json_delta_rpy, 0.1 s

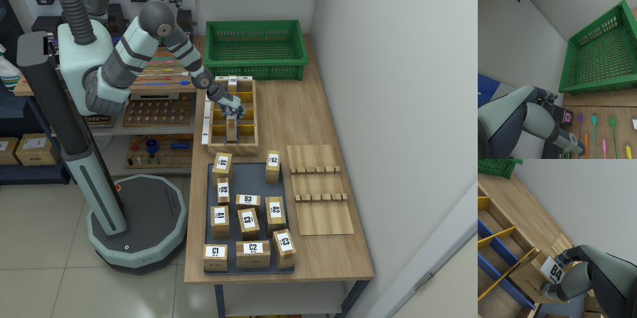R 471 -202 166, 0 1 -100, 94 -34 -1, 33, tips 13 15 105, 20 61 106, 5 61 105, -8 36 47. L 399 390 282, 1 0 -100, -88 -47 -1, 81, tips 13 10 103, 18 -89 104, 3 -89 105, -11 -90 102. Base. Camera 165 -1146 1098, 21 61 -77, 94 -33 0

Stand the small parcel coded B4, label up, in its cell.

{"right": {"position": {"x": -0.2, "y": 0.1, "z": -8.8}, "grip": 0.22}}
